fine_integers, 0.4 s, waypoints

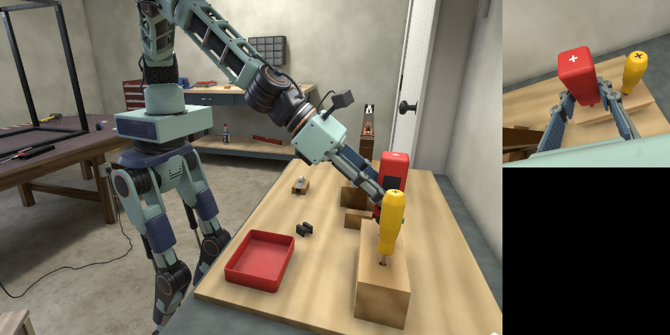R 780 -209 168, 78 10 -62, 13 -99 0, 41. Camera 835 -728 398, -50 79 -35, 85 53 -3
78021,-20917,16764,-27750,-1771,-13478,4147

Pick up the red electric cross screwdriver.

78021,-20919,20764,-28175,-435,-13923,3166
